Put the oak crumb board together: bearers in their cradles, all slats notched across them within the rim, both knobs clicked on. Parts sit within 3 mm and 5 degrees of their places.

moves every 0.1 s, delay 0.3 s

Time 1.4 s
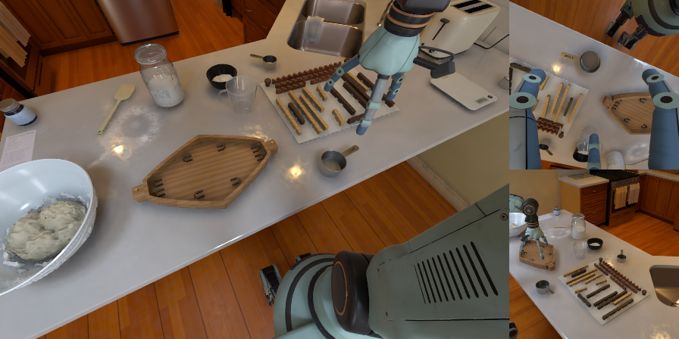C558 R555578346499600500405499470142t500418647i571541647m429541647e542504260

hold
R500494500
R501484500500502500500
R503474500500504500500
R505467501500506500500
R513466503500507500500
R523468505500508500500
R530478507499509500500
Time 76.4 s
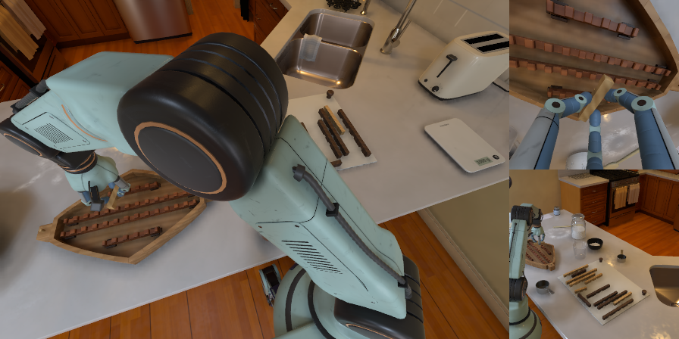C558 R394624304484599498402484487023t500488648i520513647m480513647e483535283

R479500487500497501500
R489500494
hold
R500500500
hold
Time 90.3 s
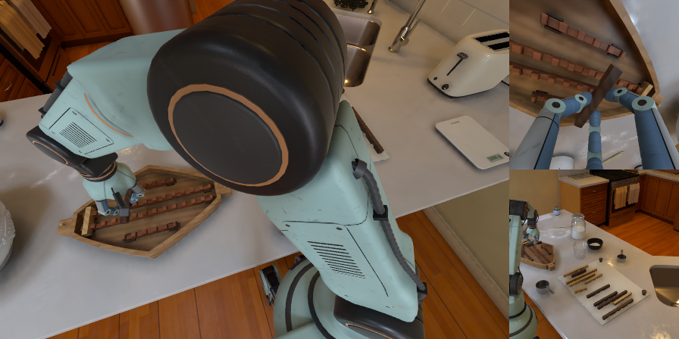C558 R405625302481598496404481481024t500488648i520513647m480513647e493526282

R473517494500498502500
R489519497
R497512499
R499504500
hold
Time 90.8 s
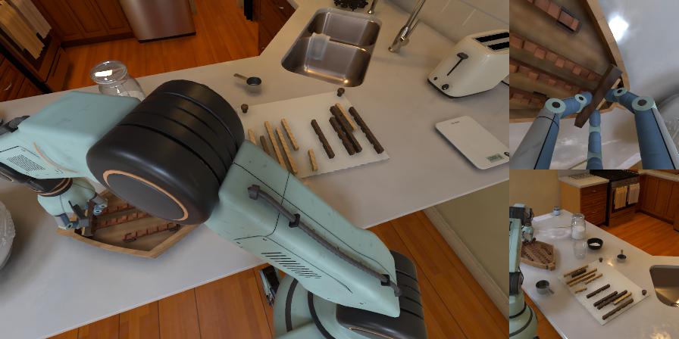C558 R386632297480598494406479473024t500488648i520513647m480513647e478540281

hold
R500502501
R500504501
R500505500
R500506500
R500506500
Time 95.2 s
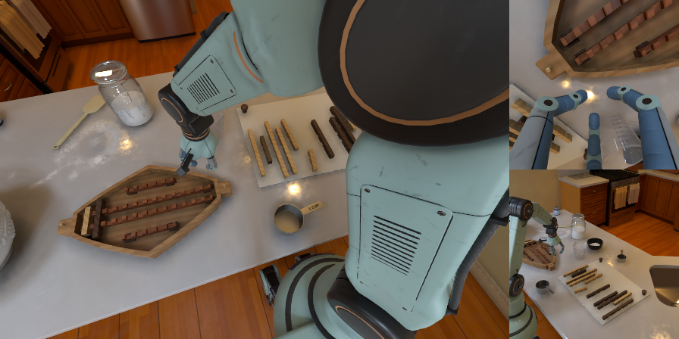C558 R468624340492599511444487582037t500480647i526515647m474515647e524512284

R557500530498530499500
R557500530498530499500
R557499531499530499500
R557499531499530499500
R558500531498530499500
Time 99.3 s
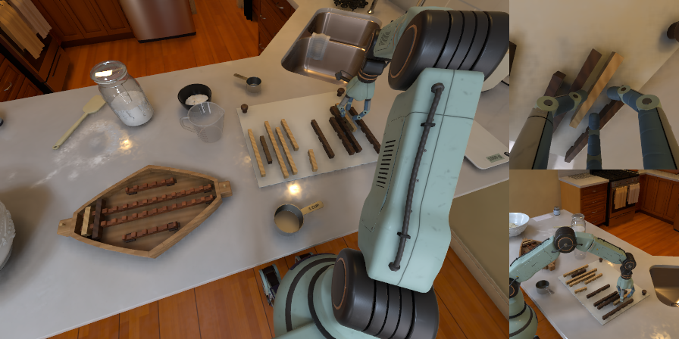C558 R586640404501600501596499528037t500480647i526515647m474515647e563541327

hold
hold
hold
Rt500504501i496498500m504498500
hold
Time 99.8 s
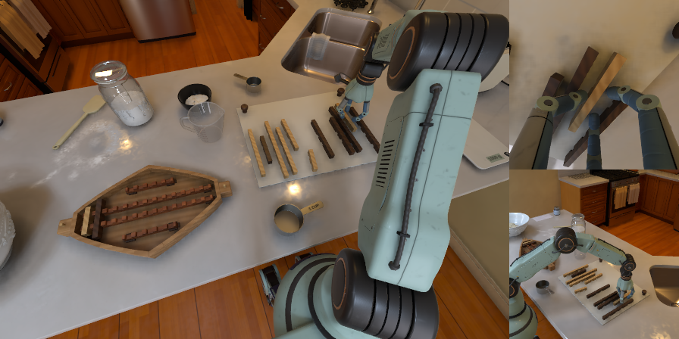C558 R586642404500600501596499528037t500480647i526515647m474515647e563542327

Rt500505500i495497500m504498500
Rt500507499m504497500
Rt500507498
Rt500508498i496498499m504497500
Rt500510496i495496497m505496498
Rt500511495i495494497m506494497
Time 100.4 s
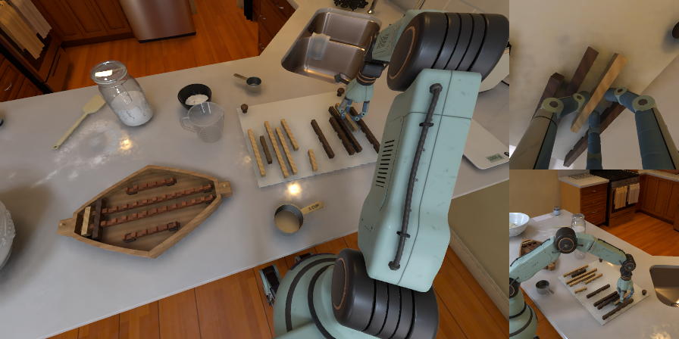C558 R586642404501600501596499528027t500486648i521513647m478513647e563542327

Rt500512494i495492497m505493497
Rt500512494i497492498m504491497
Rt500512493
hold
R500498500
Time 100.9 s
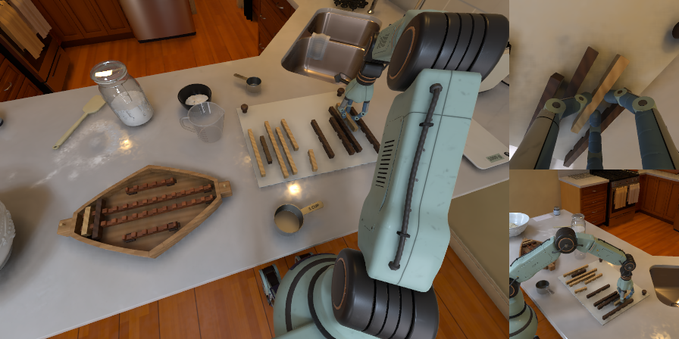C558 R586642404501600501596499528023t500488648i519513646m480514647e563542327

R500488500
R498476499
R489468494500499500500
R477466488500497500500
R461474479500492500500
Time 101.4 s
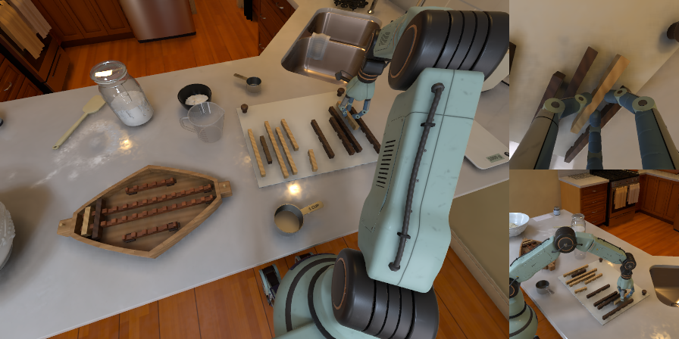C558 R585637403500600501596499528023t500489647i519514646m480513647e562540326

R449484473500486500500
R442492470500479499500
R441496469500474499500
R441498468500471499500
R441500468500469499500
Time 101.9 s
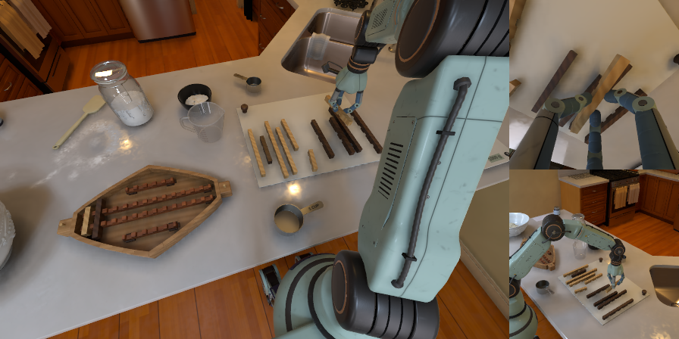C558 R564625392501600502588498547023t500489647i519514646m480513647e551525312

R441500469500469499500
R441500469501469500500
R441500469501468500500
R442500469501468500500
R441500469501468500500
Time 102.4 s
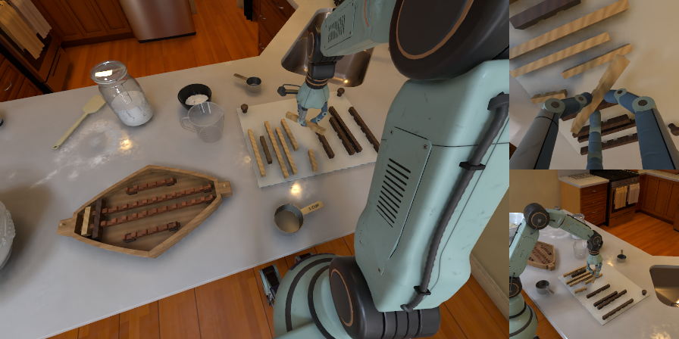C558 R532624374502600505548494587023t500489647i519514646m480513647e539515297

R441500469501468500500
R441500469501469501500
R441500469501469501500
R441500470501469501500
R441499469501468502500
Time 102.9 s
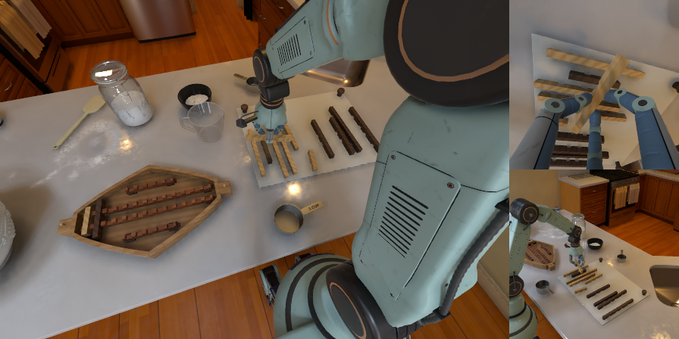C558 R500624356499600509490491599023t500489647i519514646m480513647e532511287

R441500469501468502500
R440500470501468502500
R440500470501468502500
R440500470500468502500
R440500470500468502500
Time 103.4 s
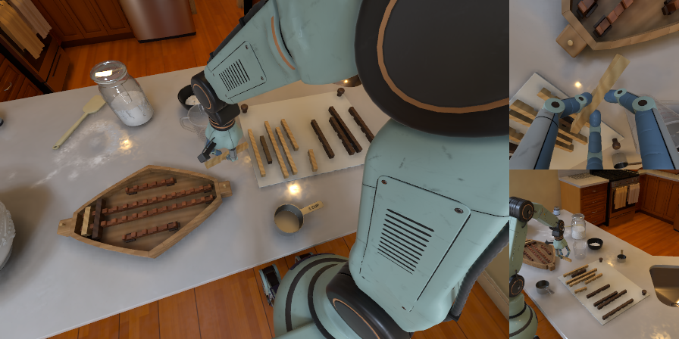C558 R468624339492599510436487576023t500489647i519514646m480513647e525512284

R440500470500469502500
R440500469500468503500
R440500469500468503500
R440501470500469503500
R439501471500471502500
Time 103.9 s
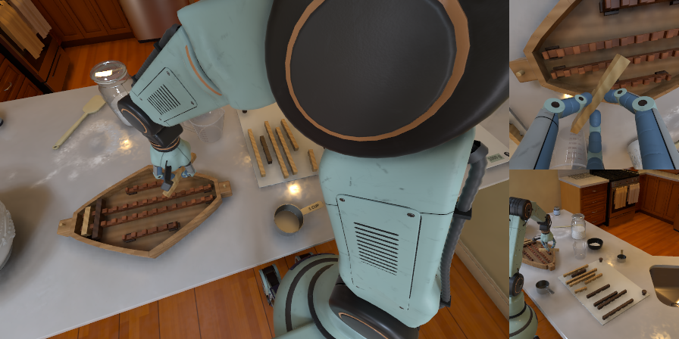C558 R433624320485599504404484521023t500489647i519514646m480513647e511516284

R440502471499476502500
R443504472499482502500
R450507475500488502500
R459510480500494502500
R476514488
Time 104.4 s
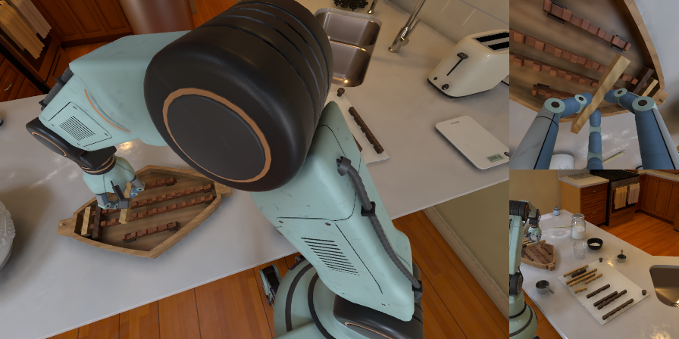C558 R405625304483598496404482480023t500489647i519514646m480513647e492528283

R490517495
R497512500500500501500
hold
hold
hold
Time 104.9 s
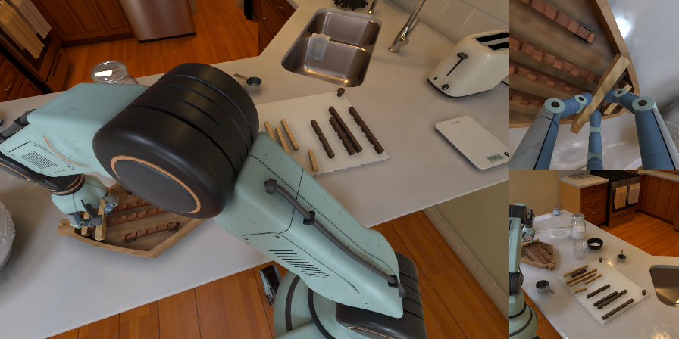C558 R393631298482598495405481474023t500489647i519514646m480513647e482536281

R500501500499500501500
R500504501499499502500
R501505501499499502500
R501506501499499502500
R500506500
R500506500
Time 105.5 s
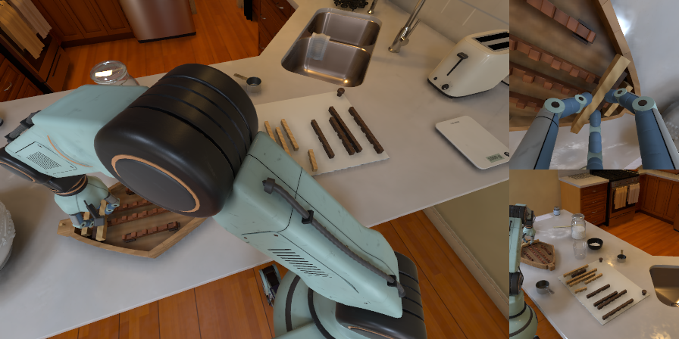C558 R393633298480598494406479473023t500489647i519514646m480513647e483535282

R499505500
R499505500
R500504499
R500504499
R500503500
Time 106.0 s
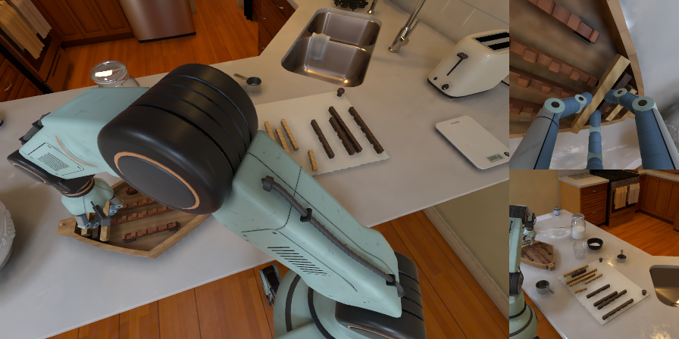C558 R393636299478597493406477473023t500489647i519514646m480513647e482536283

R500502500
hold
hold
Rt500505497i502500500m499499500
Rt500496499i503502499m497502499
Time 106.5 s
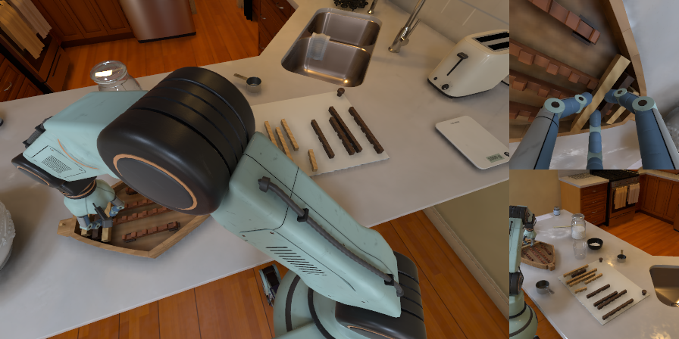C558 R393637298478597493406477473023t500489647i519514646m480513647e482537283

hold
Rt500496499i504501499m496501499
Rt500496499i505501500m495502500
Rt500495501i504501501m497501501
Rt500497501i502500501m498500501
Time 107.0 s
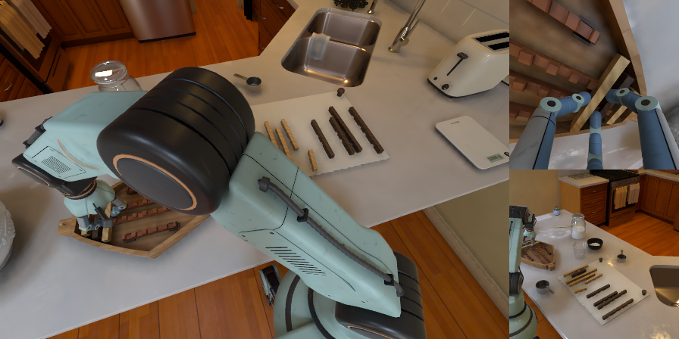C558 R393637298478597493406477473030t500485646i522515646m478515646e482537283

Ri501499501
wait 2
R500488500m500499500
R503476502
R518473508
R535478516
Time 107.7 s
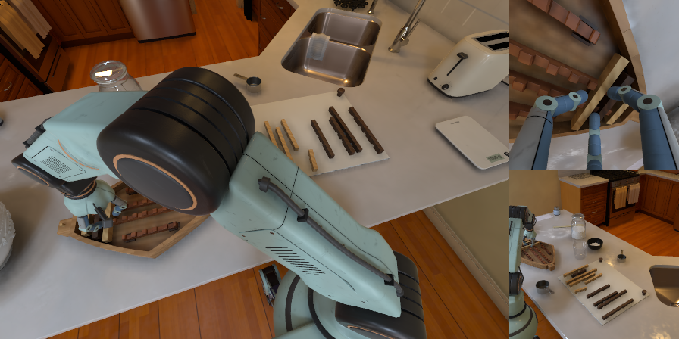C558 R393637298479597493406478473037t500481646i526515647m474516647e482536283

R549485523500500499500
R557492526500501498500
R561496528500501497500
R562498528500500496500
R562500528501500496500
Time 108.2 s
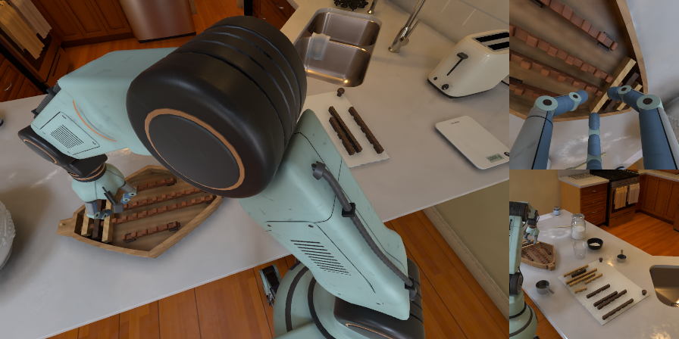C558 R409626306479597494406478473037t500481646i526515647m474515647e498524284

R561501528501501496500
R561500528501501496500
R562500529501500496500
R561500528501500496500
R562500528501500496500
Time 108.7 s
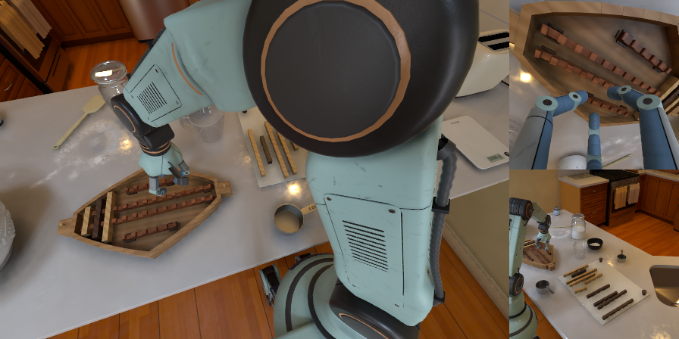C558 R442625322483598495405482474037t500481646i526515647m474515647e516515286

R562501528501500496500
R562501529501501496500
R562500529501501496500
R562500529501501496500
R561500529501500496500
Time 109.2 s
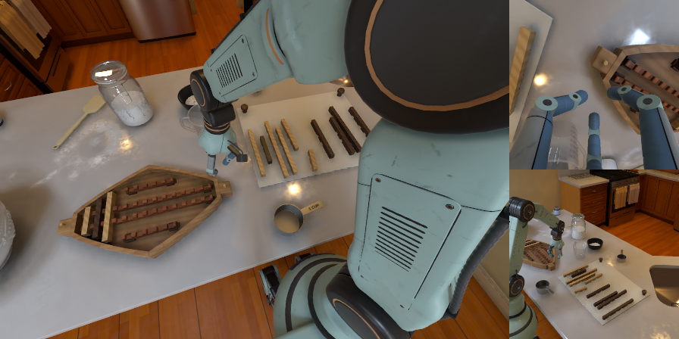C558 R475625338488599496404487474037t500481646i526515647m474515647e529511285

R561500529501500496500
R561501529501501496500
R562501529501501495500
R562501529501500495500
R562501529501500496500
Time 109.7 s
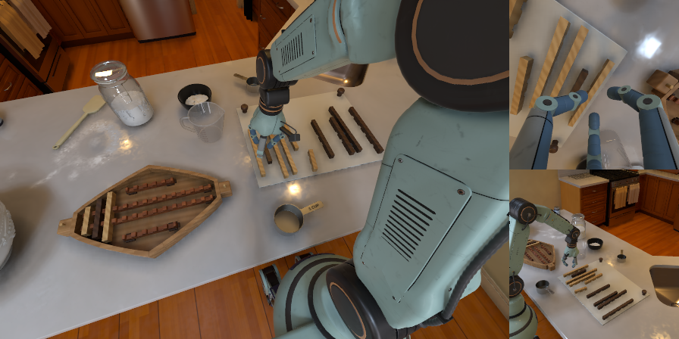C558 R509625353493600498403492475037t500481646i526515647m474515647e536511289

R561503529501501497500
R558505527501501497500
R552509525501500497500
R542513520
R526517513
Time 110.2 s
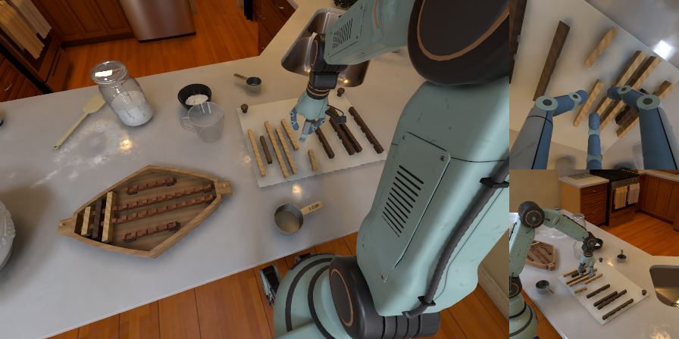C558 R542626369498600499403498476037t500481646i526515647m474515647e544515298

R512519506
R504512502
R501504501
hold
hold
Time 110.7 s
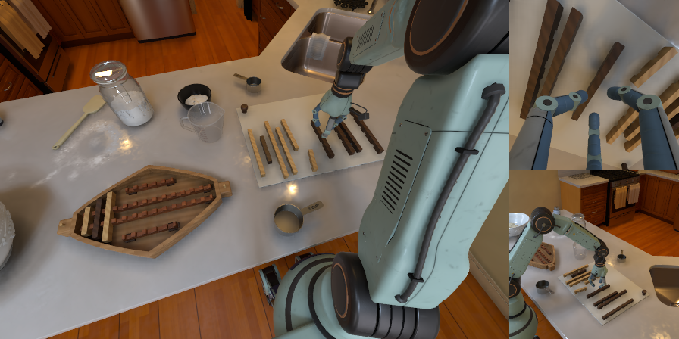C558 R557634376500600499403499476037t500481646i526515647m474515647e548520306

R499506500501500500500
R498512499501499500500
R498515499501499500500
R499514499
R500512500
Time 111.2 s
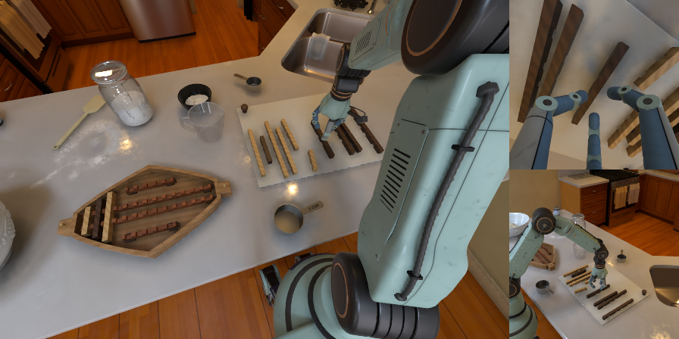C558 R557637376500600500403500475037t500481646i526515647m474515647e548521307

R500509500
R500505500
hold
hold
Rt500504501i496498500m504498500
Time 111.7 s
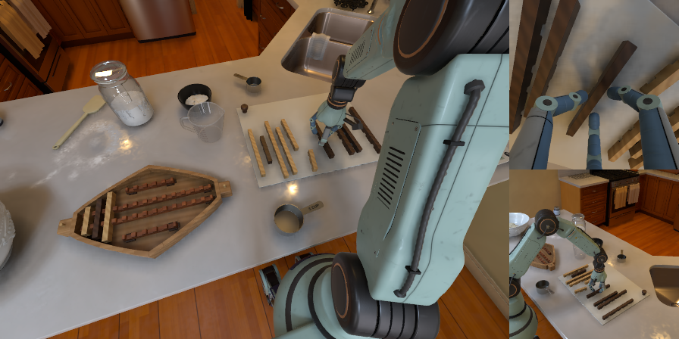C558 R557642376500600501403500475037t500481646i526515647m474515647e548523310

hold
Rt500504501i496498500m504498500
Rt500505500i496498500m504498500
Rt500506500i497498500
Rm503498500
Rt500507498i497496499m504496499
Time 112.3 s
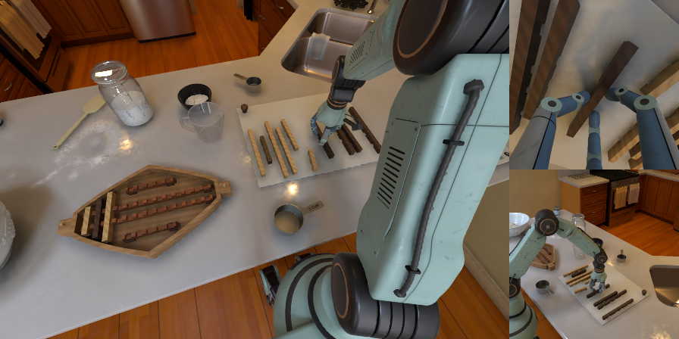C558 R557642376500600501403500475028t500485648i522513647m478513647e548523310

Rt500510496i496494498m505494498
Rt500512494i496493498m505493497
Rt500512494i496492498m504492498
Ri496491497m503492497
hold
R500498500
R500488500
R499476499
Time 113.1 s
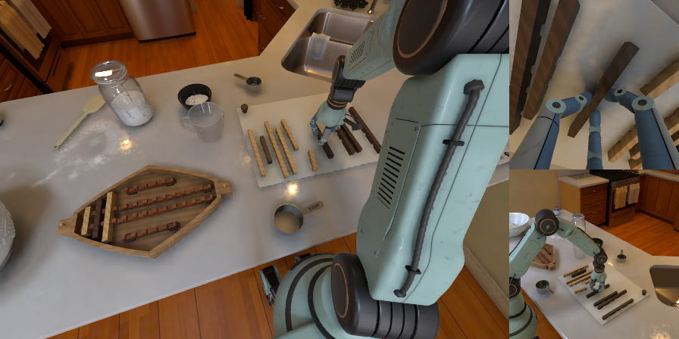C558 R557642376500600501403500475024t500488648i520513647m480513647e548523310

R490468495
R478466490
R461474482500500501500
R447484476499500502500
R441492473499500502500
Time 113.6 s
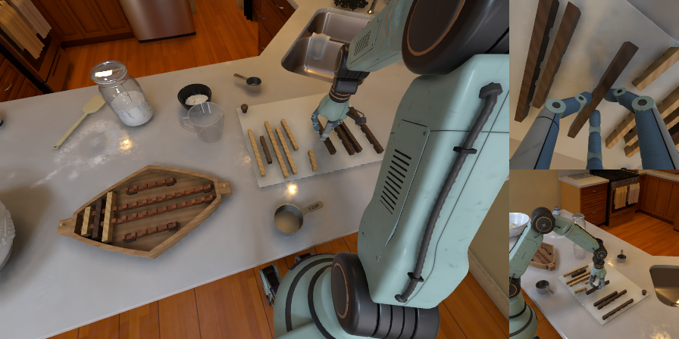C558 R554631374500600501403500475024t500488648i520513647m480513647e546517301

R440496473499500502500
R440499473499500503500
R441500473499500503500
R440501472499499503500
R439501472499499504500
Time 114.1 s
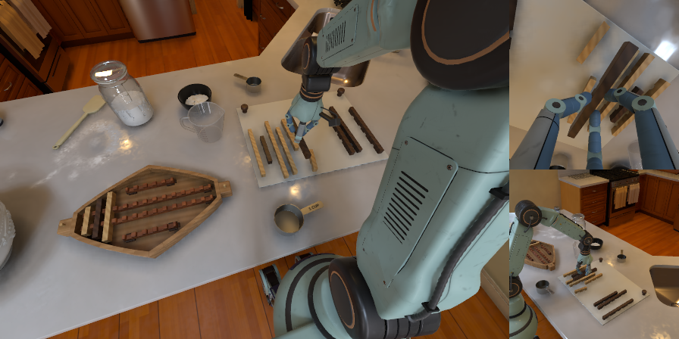C558 R525624361498600501403498475024t500488648i520512647m480513647e538511289

R439501472
R440500473499500503500
R440500473498500504500
R439501472498500504500
R439501472499500503500
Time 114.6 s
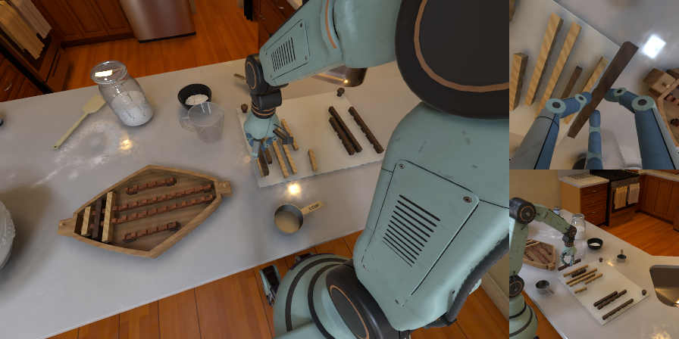C558 R492625345494600500404494474024t500488648i520512647m480513647e531511285

R439501472499499503500
R439501473499499504500
R439500473499500504500
R438500473499500504500
R439501473
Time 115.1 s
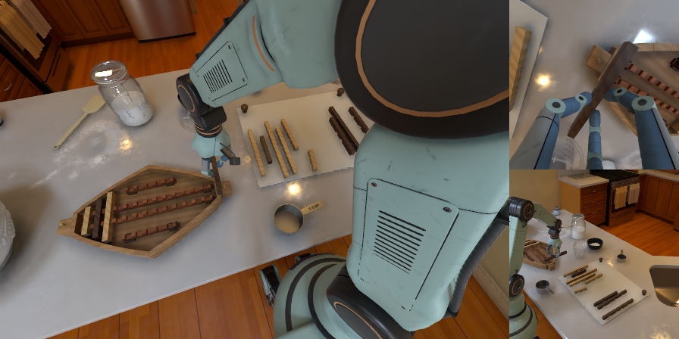C558 R460625330490599498404490474024t500488648i520512647m480513647e520513285

R439501472499500503500
R438501472499500504500
R439503473
R442505474499499503500
R449508477
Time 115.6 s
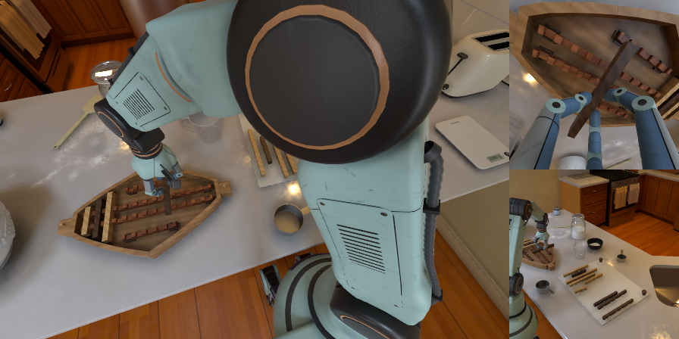C558 R427624314486599497405485474024t500488648i520512647m480513647e503520284

R459511482
R475515489
R489518495
R497512499
hold
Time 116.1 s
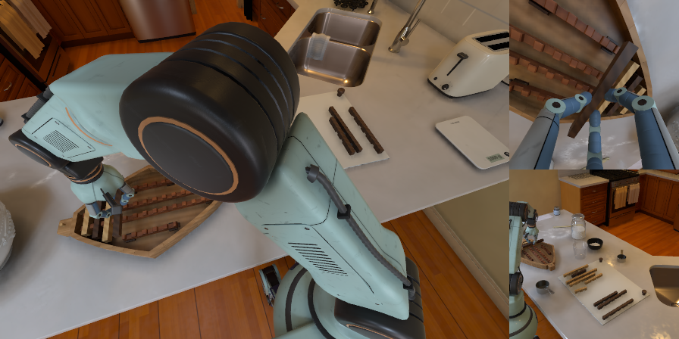C558 R401628301483599496405483473024t500488648i520512647m480513647e487531282

R500501500
hold
hold
hold
R500501500
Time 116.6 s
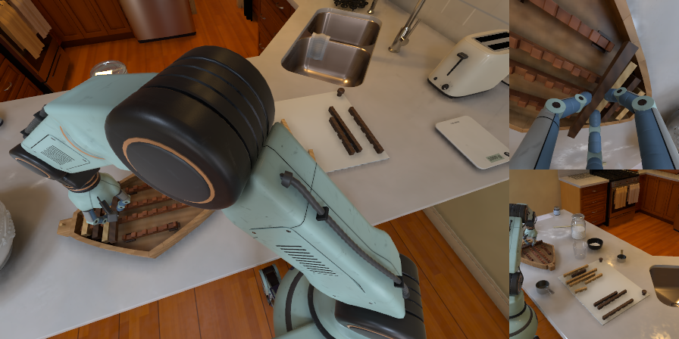C558 R399632301483598496405482473024t500488648i520512647m480513647e486532283

R500503500499501499500
R500505500
R499506501
R500505500500500499500
R500505500
R499505500
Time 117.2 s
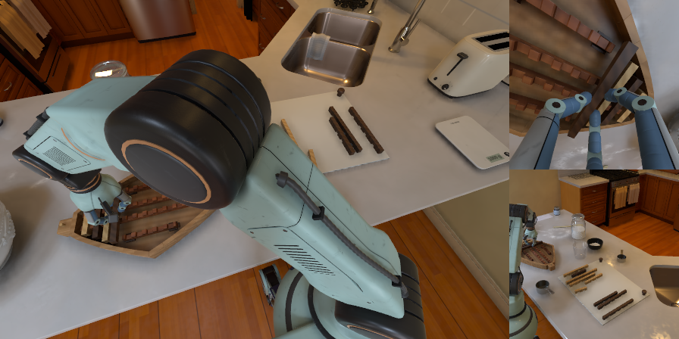C558 R399634301483598495405483474024t500488648i520512647m480513647e485534283

R499505500
R500503500
R500502500
R500502500
hold
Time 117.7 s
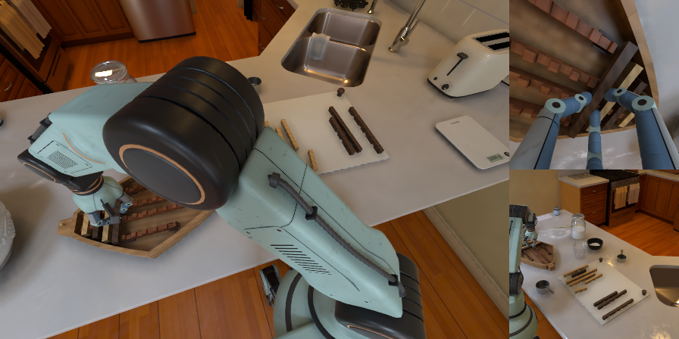C558 R399637301484599495405483474024t500488648i520512647m480513647e484535283

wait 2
Rt500496499i503502499m497502499
hold
Rt500496499
Rt500496499i505502500m495502500
Rt500494500i503502501m497502501
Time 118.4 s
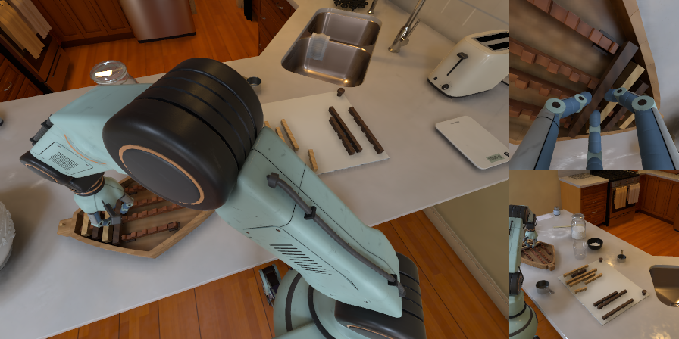C558 R399637301484599495405483474026t500486648i521513646m479514646e483535283

Ri502501501m498501501
Rt500498501m499500501
Rt500501500
Rt500502500m499499500
hold
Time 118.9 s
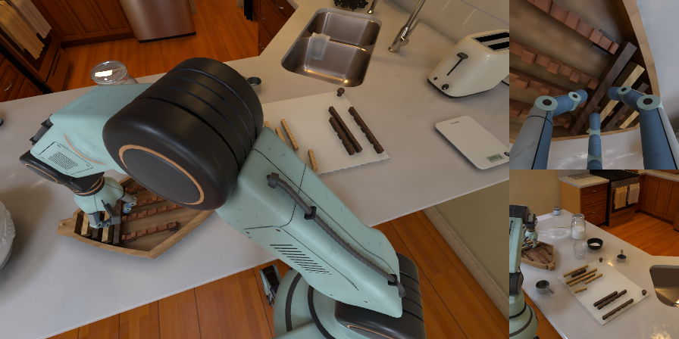C558 R399637301484599495405483474038t500479647i526516647m474516647e483535283

Ri501500500
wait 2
R500488500
R503477501
R514474508
R528477517
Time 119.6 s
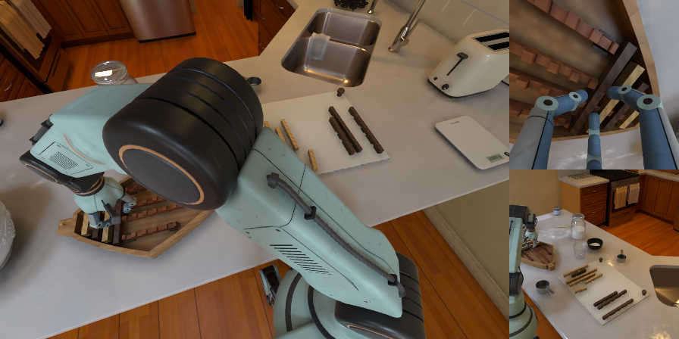C558 R399635301484599495405484474037t500480647i526516647m474515647e484534283

R541484525501500499500
R550491529501500497500
R554496532
R554498532501501496500
R554499532501501496500
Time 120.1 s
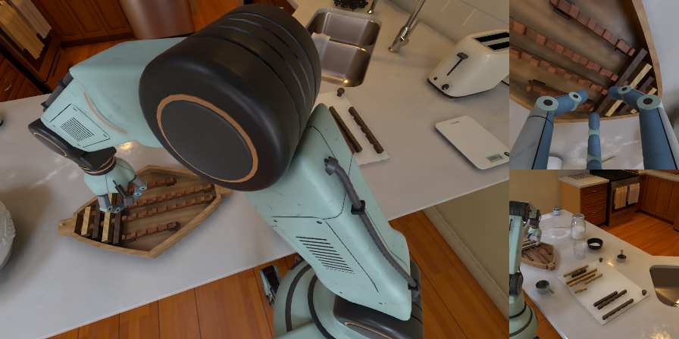C558 R416625311485599496405485474037t500480647i526516647m474515647e498524285

R555500533501500496500
R554501533501500496500
R554500532501500496500
R554500532501500496500
R554500533501501496500
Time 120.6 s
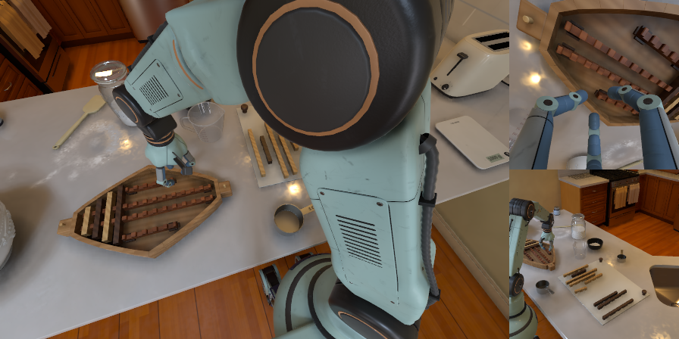C558 R448625331491600497404491475037t500480647i526516647m474515647e513517288

R554501533502501496500
R554502533502500496500
R553504532501500496500
R551506531501500497500
R544509527
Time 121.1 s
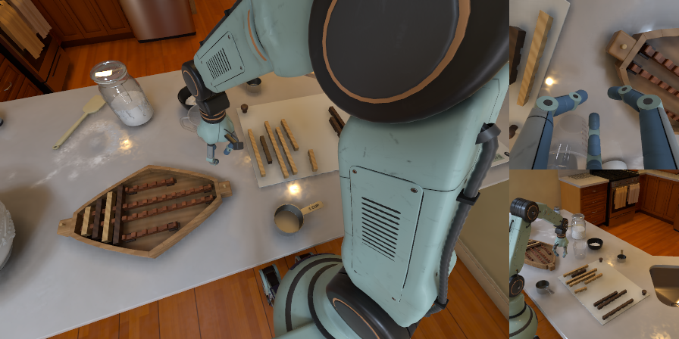C558 R475625347496600499403496475037t500480647i526516647m474515647e524515291

R534513521501500498500
R520517513
R509518506
R502511502
R500504500
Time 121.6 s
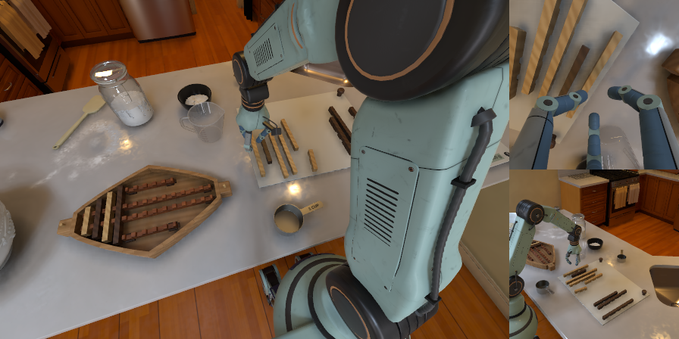C558 R495632360499600500403499475037t500480647i526516647m474515647e528517297

hold
hold
R500506499
R500512498500501499500
R500514498
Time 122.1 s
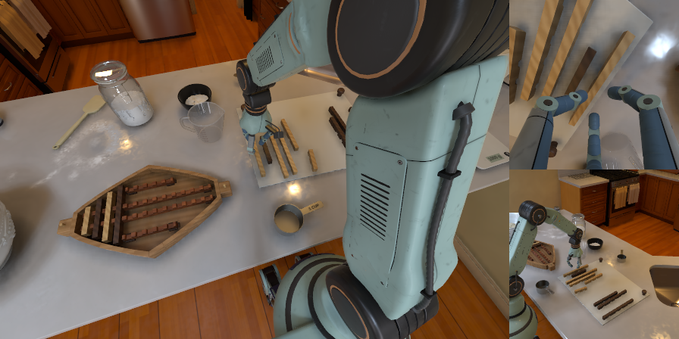C558 R496634360499600501403499475037t500480647i526516647m474515647e527518298

R499514499500500500500
R500513500
R500510500
R500506500
hold
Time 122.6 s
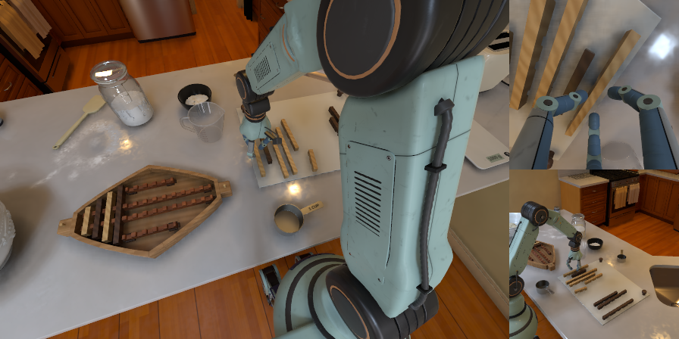C558 R496641360500600500403500476037t500480647i526516647m474515647e526520301

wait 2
Rt500504501i496497500m504498500
hold
Rt500504501
Rt500506499i496498500m504498500
Rt500506499m503498500
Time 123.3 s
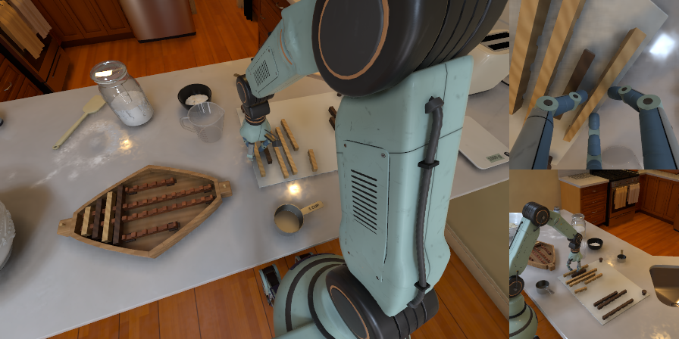C558 R496642360500600501403500476034t500482648i525515647m475514647e525520302

Rt500508498i497498500m503498500
Rt500509497i495496499m504496500
Rt500511495i495495498m504495499
Rt500512494i495493498m504493498
Ri496492498m504492498
